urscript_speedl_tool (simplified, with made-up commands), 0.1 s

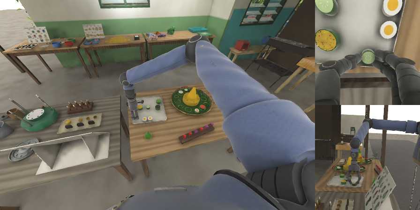R -188 728 583, 1 100 0, 15 0 -99, 28, tips 0 -26 176, 15 26 178, -15 24 178. Base. Camera 1547, 0 72 69, 100 0 0

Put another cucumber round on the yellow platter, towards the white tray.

speedl(in_tool([0.129, -0.019, -0.108, 0.00, 0.00, -0.27]), a=5)
rq_move(234)
set_thumb([0.000, 0.000, 0.000])
set_index([0.000, -0.010, -0.005])
set_middle([0.000, -0.017, -0.003])
set_base([0.000, 0.000, 0.00])
